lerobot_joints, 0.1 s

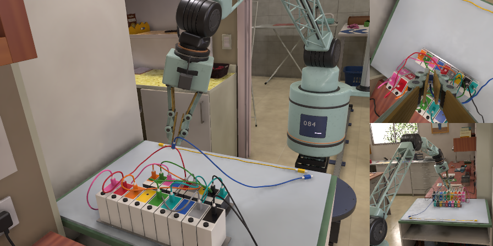R joints 11 49 64 -16 63 -27, 998 -272 225, 5 -26 -96, -38 89 -26, 10. Torso joints 49. Base. Camera 1692 170 597, -80 -47 -38, -48 87 -7
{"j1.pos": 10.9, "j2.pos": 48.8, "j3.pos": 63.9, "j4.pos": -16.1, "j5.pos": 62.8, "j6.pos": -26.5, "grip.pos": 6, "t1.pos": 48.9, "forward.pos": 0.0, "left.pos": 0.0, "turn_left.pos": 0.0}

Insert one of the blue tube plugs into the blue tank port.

{"j1.pos": 11.3, "j2.pos": 49.1, "j3.pos": 62.0, "j4.pos": -9.4, "j5.pos": 59.9, "j6.pos": -23.3, "grip.pos": 0, "t1.pos": 48.9, "forward.pos": 0.1, "left.pos": 0.0, "turn_left.pos": 0.0}
